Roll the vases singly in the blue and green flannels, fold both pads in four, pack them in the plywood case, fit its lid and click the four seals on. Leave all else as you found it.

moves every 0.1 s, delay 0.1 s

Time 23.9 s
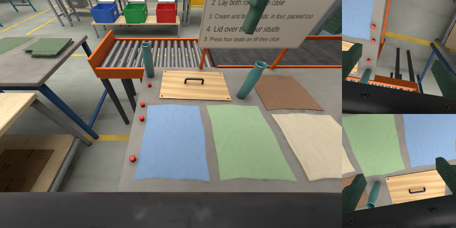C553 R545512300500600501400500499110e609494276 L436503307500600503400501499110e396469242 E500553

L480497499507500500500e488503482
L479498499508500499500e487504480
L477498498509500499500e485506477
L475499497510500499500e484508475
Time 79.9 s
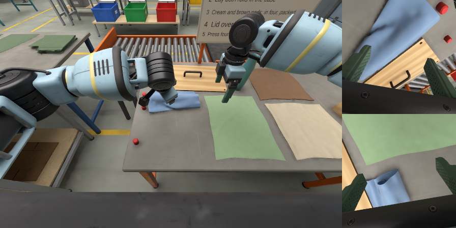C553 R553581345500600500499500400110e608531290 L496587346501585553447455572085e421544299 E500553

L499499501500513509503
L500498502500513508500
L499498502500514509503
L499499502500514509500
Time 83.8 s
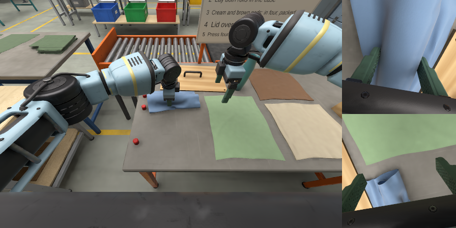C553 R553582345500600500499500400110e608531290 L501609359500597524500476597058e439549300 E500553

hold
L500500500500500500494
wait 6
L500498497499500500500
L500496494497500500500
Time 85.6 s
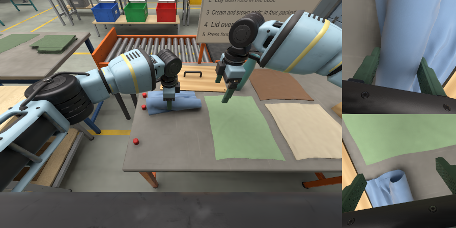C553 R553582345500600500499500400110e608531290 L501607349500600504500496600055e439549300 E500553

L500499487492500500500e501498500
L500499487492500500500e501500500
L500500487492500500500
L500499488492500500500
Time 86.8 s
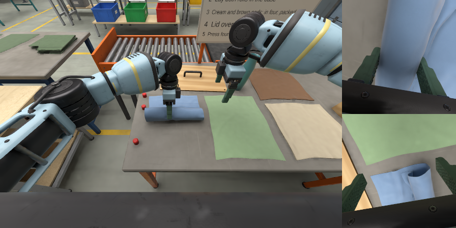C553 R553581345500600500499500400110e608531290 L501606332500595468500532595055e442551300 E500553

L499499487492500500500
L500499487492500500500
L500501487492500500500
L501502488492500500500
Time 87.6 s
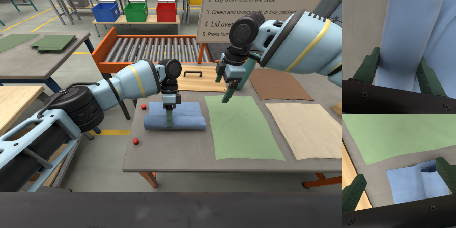C553 R553581345500600500499500400110e608531290 L501607322500586448500552586055e444556299 E500553

hold
hold
L500501499
hold
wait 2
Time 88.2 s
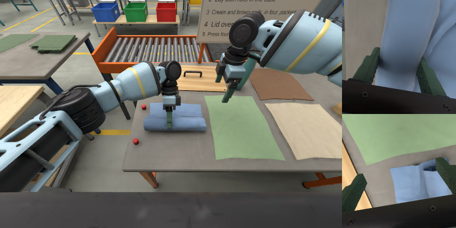C553 R553581345500600500499500400110e608531290 L501608320500584445500555584055e444557298 E500553

L500500498500500500510e499497501
L500498497500500500515
L500497497
L500498498500500500504
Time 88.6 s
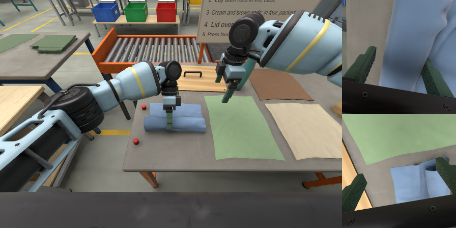C553 R553581345500600500499500400110e608531290 L501607319500584446500554584070e444556299 E500553

L500496499502500500500
L500496500504500500500
L500498501507500500500
L500500502510500500500
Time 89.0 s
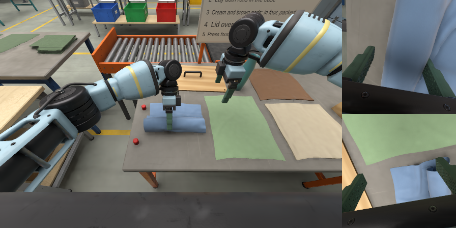C553 R553581345500600500499500400110e608531290 L501606319500586449500551586074e441555299 E500553

L500501503512500500500
L500500503514500499500
L500500504516500499500
L500500504516500500500
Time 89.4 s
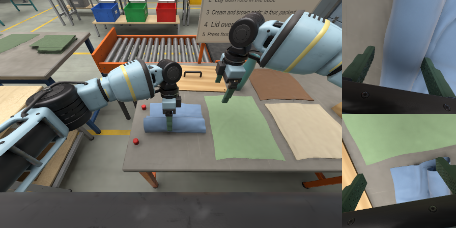C553 R553581345500600500499500400110e608531290 L501606320501595467500533595074e435554299 E500553

L501500502515500500500
L501500501515500500500e488492500
L500500501515500500500
L500499501515500500500
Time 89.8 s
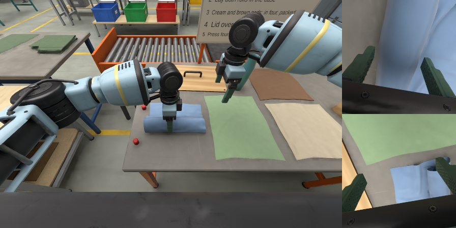C553 R553581345500600500499500400110e608531290 L501607321500600491500509600074e430552299 E500553

L500500500515500500500
L500501500516500500500
L500501501516500500500
L500501502516500500500
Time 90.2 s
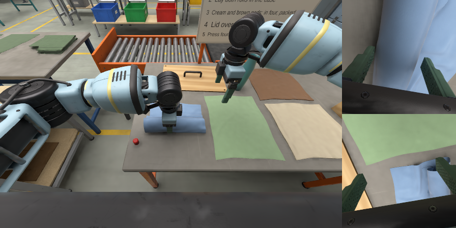C553 R553582345500600500499500400110e608531290 L501607321500599515500485599074e426550299 E500553

L500502502515500500500
L500501503515500500500
L500501503515500500500
L500501503515500500500e501498501
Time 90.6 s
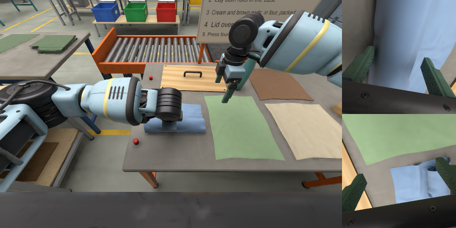C553 R553582345500600500499500400110e608531290 L501607323501593538500462593074e424550299 E500553

L500501502513500500500
L500500502509500500500
L500500501
L500500500501500500500
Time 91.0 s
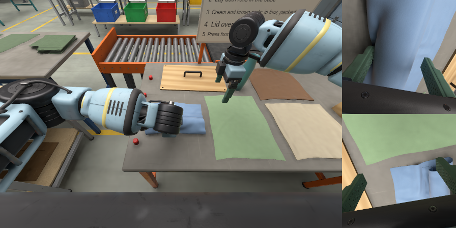C553 R553581345500600500499500400110e608531290 L501607323501585553500447585074e425550299 E500553

hold
hold
L500502499500500500494
L500502498
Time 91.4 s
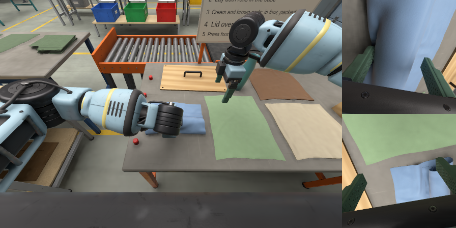C553 R553581345500600500499500400110e608531290 L501608323501585553500447585068e425550299 E500553

L500502497500500500494
L500502497
L500501498500500500494
hold
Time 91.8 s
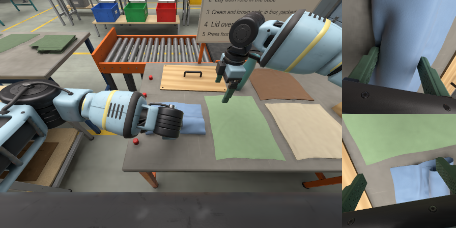C553 R553581345500600500499500400110e608531290 L501608322501585553500447585057e425550299 E500553

L500500500500500500494
hold
L500500500500500500494
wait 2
L500499500497500500500
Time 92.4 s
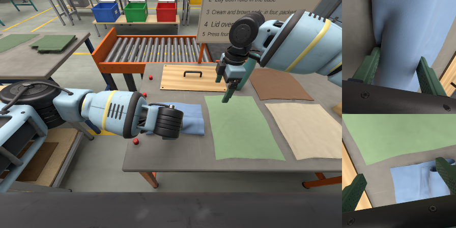C553 R553581345500600500499500400110e608531290 L501608322501585553500447585056e425550298 E500553

L500498500493500500500
L500497501489500500500
L500497501487500500500
L500498500486500500500
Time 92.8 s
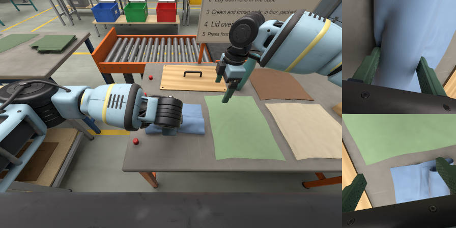C553 R553581345500600500499500400110e608531290 L501608322500591542500458591056e424550298 E500553

L500498500485500500500
L501498500485500500500
L500499500486500500500
L500499500486500500500
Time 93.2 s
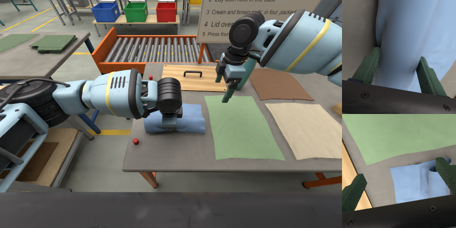C553 R553581345500600500499500400110e608531290 L501607322500598520500480598056e425550299 E500553

L500499500486500500500
L500500499486500500500
L500499499485500500500e508500501
L499499500485500500500
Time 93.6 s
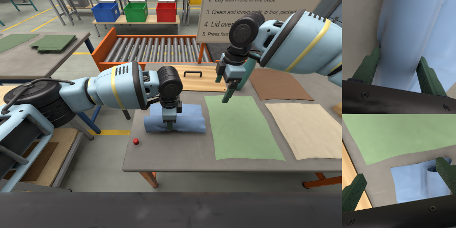C553 R553581345500600500499500400110e608531290 L501607322500600498500502600056e428551299 E500553

L500499500486500500500
L500500499485500500500
L500499500485500500500
L500499500486500500500
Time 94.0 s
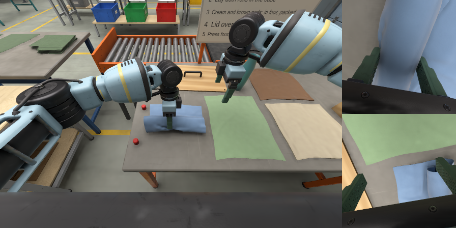C553 R553581345500600500499500400110e608531290 L501607322501597475500525597056e432552299 E500553

L500499500486500500500
L500500500485500500500
L500500499485500500500
L500500499487500500500
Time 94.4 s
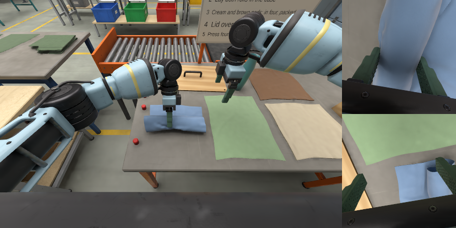C553 R553581345500600500499500400110e608531290 L501607322501589454500546589056e440554299 E500553

L500500500489500500500
L499501500491500500500
L499501500493500500500
hold
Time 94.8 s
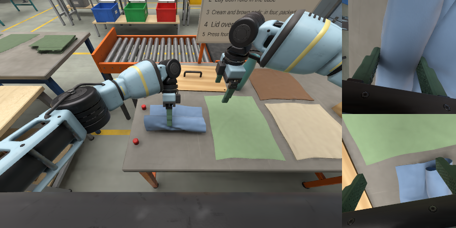C553 R553581345500600500499500400110e608531290 L501607322501580440500560580056e448555298 E500553

hold
L500500500500501500500
hold
hold
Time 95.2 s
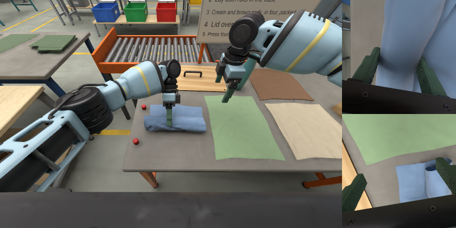C553 R553581345500600500499500400110e608531290 L501607322500579438501562579056e450556298 E500553

hold
L500499499500500500510
L500499498500500500521
L500498497
L500498497500499501513
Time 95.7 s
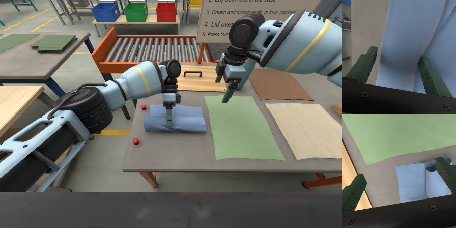C553 R553581345500600500499500400110e608531290 L501606321500579438501562579074e450556298 E500553

L500497499502499500500
L499498502506500500504e488494502
L500498502509500500500
L501499501512500500504
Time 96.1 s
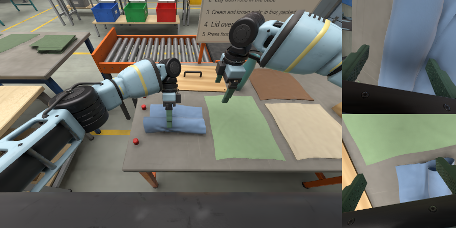C553 R553581345500600500499500400110e608531290 L501605321500583444500556583091e445554299 E500553

L500500502514500500500
L500500503516500500504
L500500502516500499500
L500500501516500499500
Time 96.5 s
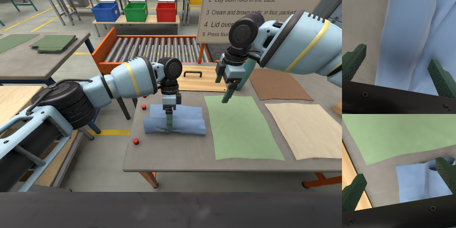C553 R553582345500600500499500400110e608531290 L501605322500592460500540592099e438553299 E500553

L500500501517500500500
L500499500517500500500e484491500
L500499500516500500500
L500501499516500500500
